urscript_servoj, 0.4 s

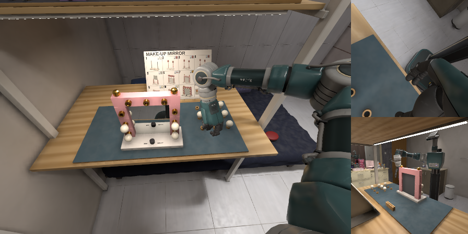R joints 109 55 -117 99 -74 95 33, 480 -286 142, 31 -3 -95, -94 -13 -31, 60, tips 15 9 125, 23 84 125, 6 84 125, -10 40 66, -21 39 59. Torso joints 648. Base. Head -17 45. Camera 132 -28 592, 68 -21 -71, -29 -96 0
servoj([1.9044, 0.9631, -2.0493, 1.7221, -1.2882, 1.6635, 0.5818])
rq_move(97)
set_thumb([0.015, 0.009, 0.125])
set_index([0.023, 0.084, 0.125])
set_middle([0.006, 0.084, 0.125])
set_ring([-0.010, 0.040, 0.066])
set_little([-0.021, 0.039, 0.059])
set_torso([0.648])
set_base([0.000, 0.000, 0.0000])
set_head([-0.2993, 0.7805])

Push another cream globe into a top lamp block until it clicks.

servoj([1.8360, 1.1491, -2.0230, 1.4240, -0.9589, 1.5726, 0.5602])
set_thumb([0.015, 0.010, 0.125])
set_little([-0.022, 0.039, 0.059])
set_torso([0.646])
set_base([0.000, 0.000, -0.0002])
